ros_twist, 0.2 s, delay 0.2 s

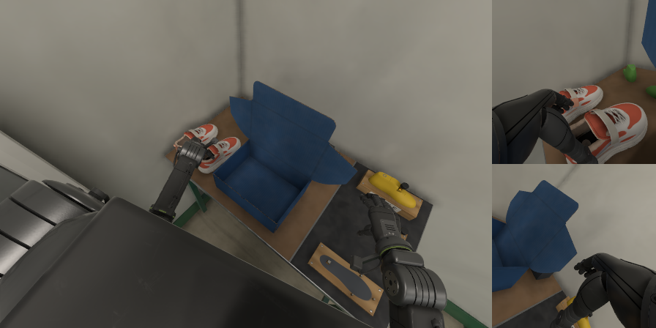R 409 -175 255, 44 12 -89, 86 23 46, 81, tips 13 -10 103, 18 89 104, 3 90 105, -11 90 102, -24 88 86. L 492 388 125, 40 -16 -90, -43 -90 -3, 81, tips 13 10 103, 18 -89 104, 3 -89 105, -11 -90 102, -24 -88 86. Base. Head 25 57. Camera 115 30 790, 49 23 -84, 43 -90 0

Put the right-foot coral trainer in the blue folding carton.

right_twist: {linear: {x: -0.002, y: -0.001, z: 0.001}, angular: {x: 0.00, y: 0.00, z: 0.00}}
right_gripper: {position: 0.081}
right_thumb: {thumb_x: 0.000, thumb_y: 0.000, thumb_z: 0.000}
right_index: {index_x: 0.000, index_y: 0.000, index_z: 0.000}
right_middle: {middle_x: 0.000, middle_y: 0.000, middle_z: 0.000}
right_ring: {ring_x: 0.000, ring_y: 0.000, ring_z: 0.000}
right_little: {little_x: 0.000, little_y: 0.000, little_z: 0.000}
left_twist: {linear: {x: 0.001, y: 0.003, z: -0.002}, angular: {x: 0.00, y: 0.00, z: 0.00}}
left_gripper: {position: 0.081}
left_thumb: {thumb_x: 0.000, thumb_y: 0.000, thumb_z: 0.000}
left_index: {index_x: 0.000, index_y: 0.000, index_z: 0.000}
left_middle: {middle_x: 0.000, middle_y: 0.000, middle_z: 0.000}
left_ring: {ring_x: 0.000, ring_y: 0.000, ring_z: 0.000}
left_little: {little_x: 0.000, little_y: 0.000, little_z: 0.000}
cmd_vel: {linear: {x: 0.000, y: 0.000}, angular: {z: 0.00}}
head: {pan: 0.00, tilt: 0.00}
